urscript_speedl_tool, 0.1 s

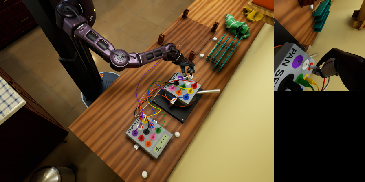R 281 764 482, 24 65 -72, 93 6 37, 2, tips 15 28 105, 14 49 106, 5 37 55, -9 35 50, -18 34 45. Base. Camera 942, -1 89 46, 100 2 0

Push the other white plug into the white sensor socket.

speedl(in_tool([0.013, -0.001, 0.008, 0.00, 0.00, 0.00]), a=5)
rq_move(255)
set_thumb([0.000, 0.000, 0.000])
set_index([0.000, 0.000, 0.000])
set_middle([0.000, 0.000, 0.000])
set_ring([0.000, 0.000, 0.000])
set_little([0.000, 0.000, 0.000])
set_base([0.000, 0.000, 0.00])
